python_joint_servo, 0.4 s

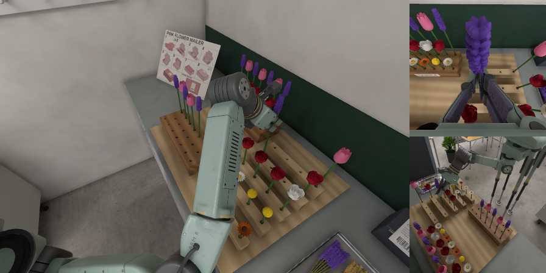R joints 37 103 -62 82 -113 87 43, 921 41 253, 71 0 -70, 1 -100 0, 5. Torso joints 591. Base. Camera 549 -226 645, 31 60 -74, 88 -47 -2
arm.servo_j([0.639, 1.799, -1.087, 1.427, -1.974, 1.514, 0.746])
arm.gripper.move(0.005)
torso.move(0.591)
base.move(0.000, 0.000, 0.000)

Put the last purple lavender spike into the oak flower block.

arm.servo_j([0.631, 1.824, -1.077, 1.685, -1.947, 1.633, 0.998])
